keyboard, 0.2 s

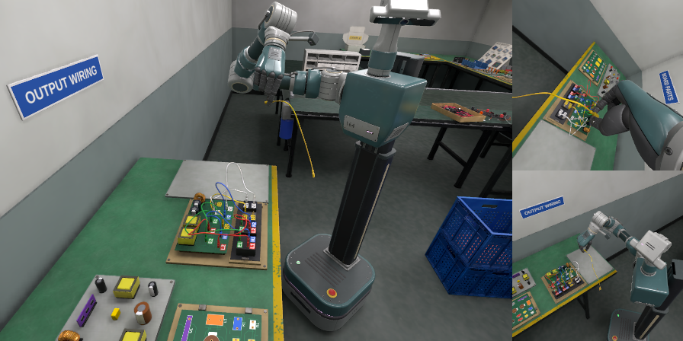R 50 250 763, -15 99 1, -5 1 -100, 0, tips 15 37 124, 16 57 125, 6 45 63, -10 42 56, -22 41 51. Base. Camera 1425, 3 54 84, 100 -5 0

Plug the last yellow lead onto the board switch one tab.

> d33 f11 s29 k1 e1 l2
